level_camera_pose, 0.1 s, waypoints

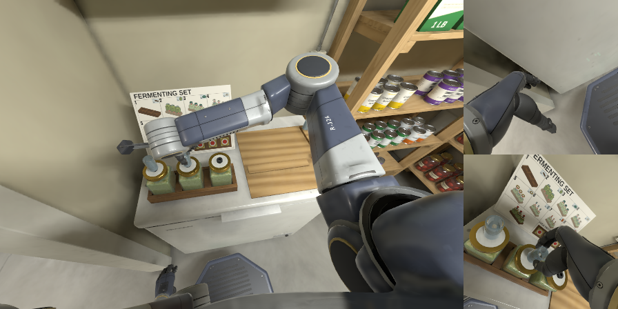R -158 435 331, 1 100 1, -16 -1 99, 24, tips 14 28 124, 24 66 125, 6 67 125, -10 42 56, -22 42 51. L -264 962 1, 0 100 0, 24 0 -97, 96, tips 15 12 123, 21 -106 124, 4 -106 125, -13 -107 122, -28 -104 102. Base. Head -14 52. Camera 1483, 0 79 62, 100 0 0
R460609333501600501484499599024t500500500i500500500m500500500r500500500l500500500 L434741250500600500524500403096t500500500i500500500m500500500r500500500l500500500 B500500500 E500500

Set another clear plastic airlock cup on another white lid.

R460609333501600501484499599009t501516495i499492498m500491497l501498502 L434741250500600500525500403096 E505496
